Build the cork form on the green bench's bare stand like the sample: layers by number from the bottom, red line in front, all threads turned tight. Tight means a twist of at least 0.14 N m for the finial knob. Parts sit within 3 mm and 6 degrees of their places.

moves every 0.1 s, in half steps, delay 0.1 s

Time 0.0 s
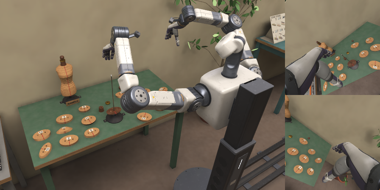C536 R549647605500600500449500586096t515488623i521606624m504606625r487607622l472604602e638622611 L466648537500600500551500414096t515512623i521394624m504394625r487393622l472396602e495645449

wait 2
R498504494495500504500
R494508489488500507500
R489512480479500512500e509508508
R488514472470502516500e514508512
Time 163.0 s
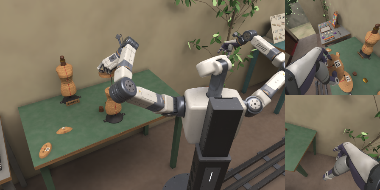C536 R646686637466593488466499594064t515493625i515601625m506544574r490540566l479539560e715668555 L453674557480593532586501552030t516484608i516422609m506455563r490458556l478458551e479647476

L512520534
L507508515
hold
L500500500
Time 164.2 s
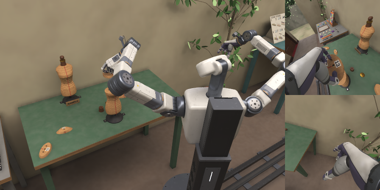C536 R646686637465593488466499594064t515493625i515601625m506544574r490540566l479539560e715668555 L456680563483595527587501550030t516484608i516422609m506455563r490458556l478458551e478646481

L500510500
L500510500
hold
hold
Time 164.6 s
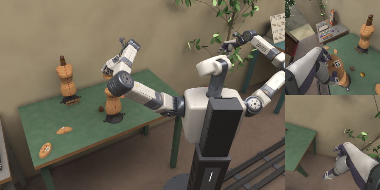C536 R646686637465593488466499594064t515493625i515601625m506544574r490540566l479539560e715668555 L456682563483595527587501550030t516484608i516422609m506455563r490458556l478458551e478647481

hold
L502524499
L500548500
L500574500
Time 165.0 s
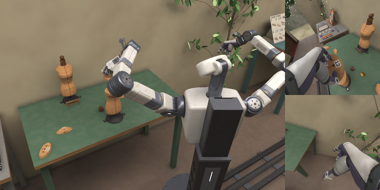C536 R646686637465593488466499594064t515493625i515601625m506544574r490540566l479539560e715668555 L456688563483595527587501550030t516484608i516422609m506455563r490458556l478458551e476648481

L498586501
L500582500
L502564499
L502542499
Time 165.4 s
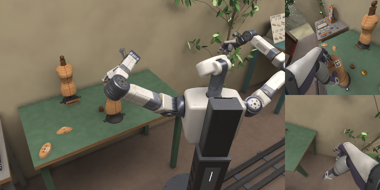C536 R646686637465593488466499594064t515493625i515601625m506544574r490540566l479539560e715668555 L456702563483595527587501550030t516484608i516422609m506455563r490458556l478458551e473653482

L500524500
L500518500
L500516500
hold
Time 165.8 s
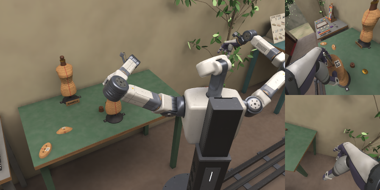C536 R646686637465593488466499594064t515493625i515601625m506544574r490540566l479539560e715668555 L456706563483595527587501550030t516484608i516422609m506455563r490458556l478458551e472654482

hold
hold
Lt500497500i500502500
Lt500500499i500501500
Lt500502502i500498503
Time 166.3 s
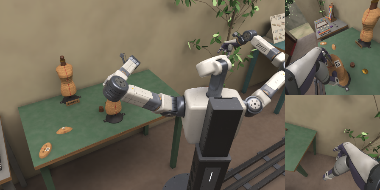C536 R646686637465593488466499594064t515493625i515601625m506544574r490540566l479539560e715668555 L456707563483595527587501550030t516484608i516422609m506455563r490458556l478458551e471654482

hold
L502496499
L502490499t500500501
L505480491t500500501m500500502r500501501l500501501
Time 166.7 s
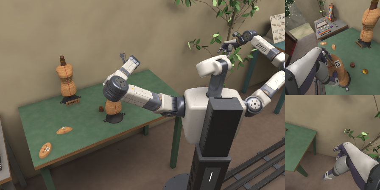C536 R646686637465593488466499594064t515493625i515601625m506544574r490540566l479539560e715668555 L456706563483595527587501550033t516486610i516420612m506455563r490458556l478458551e472654482

L509466483t499501501i499499500m500501505r500503503
L518454468m500502507r500501506l501502505
L527448453m500501507r500501505l501501504
L528442455t500501500m500500506r500500504l501501506
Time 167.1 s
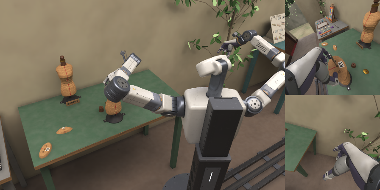C536 R646686637465593488466499594064t515493625i515601625m506544574r490540566l479539560e715668555 L459698557483595527587501550033t515486611i515419612m506457570r490460561l479460555e476652475

L518432471
L507434489r500500502l500501504
L502448499m500500501r500500502l500500502
L500470500m500500501r500500502l500500501
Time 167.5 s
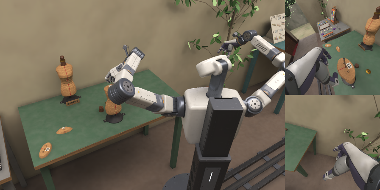C536 R646686637465593488466499594064t515493625i515601625m506544574r490540566l479539560e715668555 L462686553483595527587501550034t515487611i515419612m506456573r490460564l479461559e480649472

L500486500
hold
Lr500499501
hold
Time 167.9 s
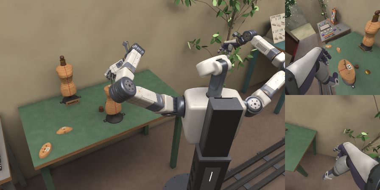C536 R646686637465593488466499594064t515493625i515601625m506544574r490540566l479539560e715668555 L462683553483595527587501550034t515487611i515419612m506456574r490460566l479461559e481649472

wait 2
B499501502
B498502509
B497505518
B496508528
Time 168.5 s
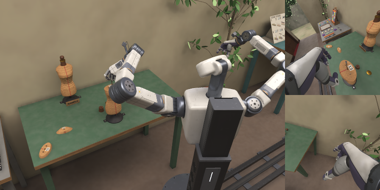C536 R641686638466593487463499593064t515493625i515601625m506544574r490540566l479539560e713668558 L460683549482595527585502552034t515487611i515419612m506456574r490459566l479461559e480649468

B494511536
B493514545
B492517553
B491520561
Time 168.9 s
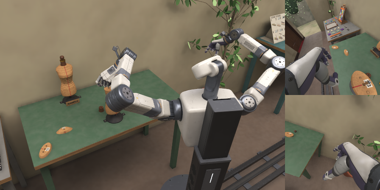C536 R612686639468593482450499587064t515493625i515601625m506544574r490540566l479539560e697668569 L445683525479595524577501564034t515487611i515419612m506456574r490459566l479461559e478649451

B491522567
B491525572
B492527575
B494529580
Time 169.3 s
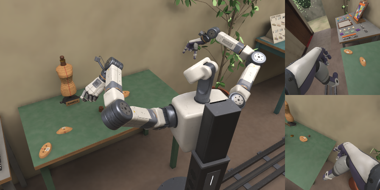C536 R574686636472593477435499576064t515493625i515601625m506544574r490540566l479539560e668668584 L432683492474595519563501577034t515487611i515419612m506456574r490459566l479461559e479649422

B496530582
B497531583
L499500498 B498531582
B500531582
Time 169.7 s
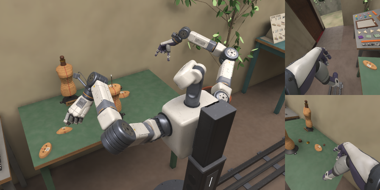C536 R519686620480593470416499555064t515493625i515601625m506544574r490540566l479539560e629668595 L421683443470595512540501592034t515487611i515419612m506456574r490459566l479461559e484649392

B503530579
B504528575
B505526571
B506523566
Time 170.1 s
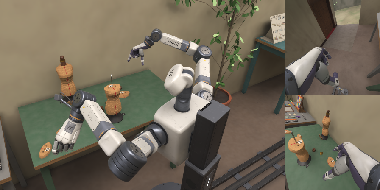C536 R477686600487593466406499535064t515493625i515601625m506544574r490540566l479539560e589668600 L421684406468595505519501598034t515487611i515419612m506456574r490459566l479461559e494649369

B506520560
B506517554
B506514544
B506511536
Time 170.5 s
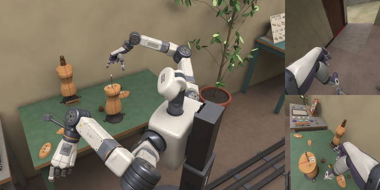C536 R454686584491593465402499522064t515493625i515601625m506544574r490540566l479539560e561668599 L425683384468595501505501600034t515487611i515419612m506456574r490459566l479461559e504649356

B504508527
B502505518
hold
hold
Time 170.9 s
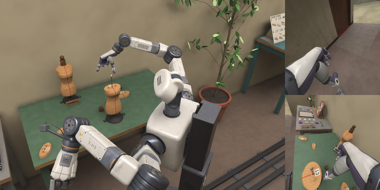C536 R445686577493593464401499517064t515493625i515601625m506544574r490540566l479539560e550668598 L427684376468595499499501600034t515487611i515419612m506456574r490459566l479461559e508649352

hold
hold
hold
hold
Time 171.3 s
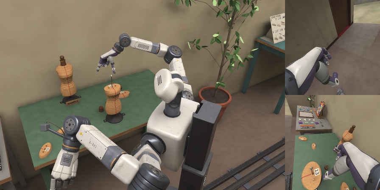C536 R446686578493593464401499517064t515493625i515601625m506544574r490540566l479539560e551668598 L427683376468595499500501600034t515487611i515419612m506456574r490459566l479461559e508649353

Rt500499500
Rt500498499i501502499
Rt500496499i501504499
Rt500496499i500505499
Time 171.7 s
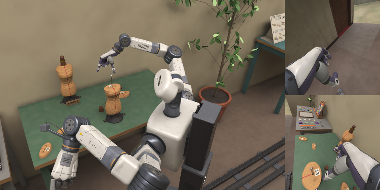C536 R445686578493593464401499517066t515491624i515601625m506544574r490540566l479539560e551668598 L427683376468595499500501600034t515487611i515419612m506456574r490459566l479461559e508649353

hold
hold
hold
hold
R506518513500496500500t500503501i500497501
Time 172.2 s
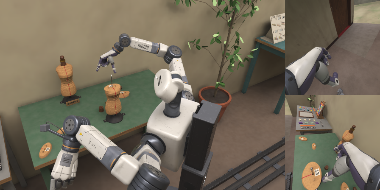C536 R445686578493593464401499517071t515488623i515604624m506544574r490540566l479539560e551668598 L427683376468595499500501600034t515487611i515419612m506456574r490459566l479461559e508649353

R511540530502490499500t500511501i500488501
R517566548502484499500t500511501i500488501
R520578561502482499500t500512500i500489497
R522586564501480502500t500509496i500490489
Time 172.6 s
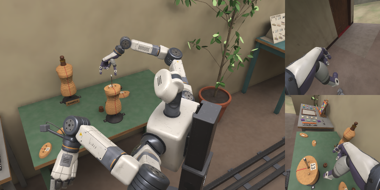C536 R449697586497594465400500507052t515500624i515590625m506544574r490540566l479539560e553675601 L427683376468595499500501600034t515487611i515419612m506456574r490459566l479461559e508649353

R524590565503478500500t500511489i500492489e514542512
R524592565503478500500t500507491i500497492
R522588564502478499500t500502494i500498494
R524590565502480499500t500502496i500500499
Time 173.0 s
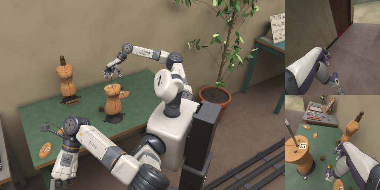C536 R454715599502594466400500492038t515510615i515582614m506544574r490540566l479539560e555684603 L427683376468595499500501600034t515487611i515419612m506456574r490459566l479461559e508649353

R524590565503480500500t500504498i500496499m500500499l500500499
R524590565503478500500t500503496i500500499m500499500l500501500e487534503
R524590565503478500500t499502500i500497499l500500499e478534502
R524590565503478500500t500505500i501494498m500500498r500500498l500500498e472534500
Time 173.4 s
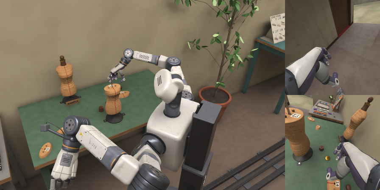C536 R459733613507594468403500477033t515514612i515580612m506543574r490540566l479539559e552692604 L427683376468595499500501600034t515487611i515419612m506456574r490459566l479461559e508649353

R524592565503478500500t500499499i500501500m500501500r500500501l500500501e462536497
R521586562503480500500r500500501l500500501
R519578556503482500500t500497498m500500502
R515560542503486500500
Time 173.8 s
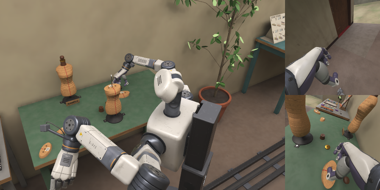C536 R463751625511595470407499464034t515513611i515581612m506544574r490540566l479539560e544700603 L427683376468595499500501600034t515487611i515419612m506456574r490459566l479461559e508649352

R512544528503488500500
R507522515
hold
hold
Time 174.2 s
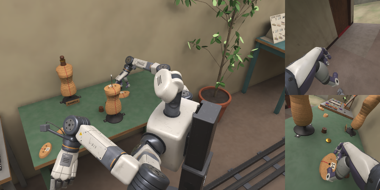C536 R465757629512595472409500459034t515513610i515581612m506544575r490540566l479539560e539703601 L427683376468595499500501600034t515487611i515419612m506456574r490459566l479461559e508649353

hold
R498518501
R498536501
R498546501
R498538501
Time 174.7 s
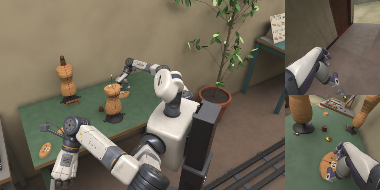C536 R465763630512595472409500459034t515513610i515581612m506544575r490540566l479539560e537706601 L427683376468595499500501600034t515487611i515419612m506456574r490459566l479461559e508649353

R500530500
R500522500
R500512500
hold
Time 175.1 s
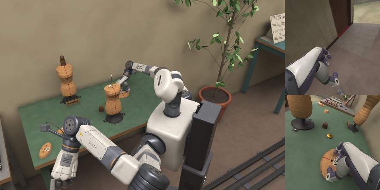C536 R465767629512595472409500459034t515513610i515581612m506544575r490540566l479539560e536708600 L427683376468595499500501600034t515487611i515419612m506456574r490459566l479461559e508649353

hold
Rt501505496i501495496
hold
hold
Rt499500500i499500500
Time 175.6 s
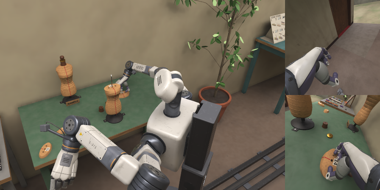C536 R465767630512595472409500459029t517516607i516578608m506544575r490540566l479539560e536708600 L427683376468595499500501600034t515487611i515419612m506456574r490459566l479461559e508649353

Rt499502501i500497501m500500498r500500498l500500499
Rt499504500i500495500m500500497r500500497l501500497
R500496500t500503500i500496500m500500497
R500488500m500500497r500500497
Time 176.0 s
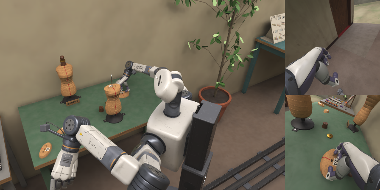C536 R465767629512595472409500459029t515516608i516578609m506544572r490540563l479539557e536708600 L427683376468595499500501600034t515487611i515419612m506456574r490459566l479461559e508649353

R500472500t501504499i501495499m500500497r500500497l500500498
R500452497t501505499m500500497l500500498e509470508
R498434484m500500497r500500497l500500498
R496416465500498500500t500505499m500500497r500500497l501501498
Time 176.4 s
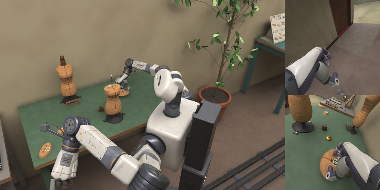C536 R465758628512595472409500459029t516516608i516578609m506544568r490540561l479539555e539703602 L427683376468595499500501600034t515487611i515419612m506456574r490459566l479461559e508649353

R494408451m500500497l501501498
R493404442499496498500m500500497r500501497l500501498
R491404441e530456502
R491402441500496500500m500501498l500501498e520456502
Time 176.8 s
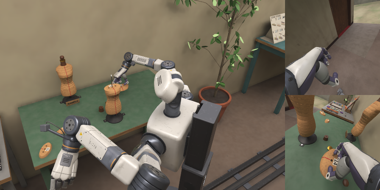C536 R463740618514595472410500457029t516516608i516578609m506544565r491541557l479540552e547695603 L427683376468595499500501600034t515487611i515419612m506456574r490459566l479461559e508649353

R491402441m500501498r499501499l500501499e516456500
R491404441498496501500
R491404441
R491404441499496498500r500502499
